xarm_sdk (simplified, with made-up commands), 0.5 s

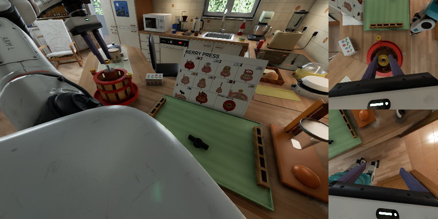R 330 -280 347, 0 0 -100, 0 -100 0, 128. L 175 702 263, 21 -26 -94, -78 -63 0, 41. Base. Head 58 44. Camera 114 70 470, 38 61 -69, 85 -53 0
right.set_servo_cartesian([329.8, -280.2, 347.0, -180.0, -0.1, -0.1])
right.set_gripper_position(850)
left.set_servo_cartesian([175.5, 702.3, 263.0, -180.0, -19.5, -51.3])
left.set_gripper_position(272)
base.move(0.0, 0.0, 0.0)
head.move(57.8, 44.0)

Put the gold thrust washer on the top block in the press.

right.set_servo_cartesian([329.6, -280.4, 347.0, -180.0, -0.1, -0.1])
left.set_servo_cartesian([175.7, 702.2, 237.8, -180.0, -19.5, -51.3])
left.set_gripper_position(202)
head.move(57.7, 44.0)
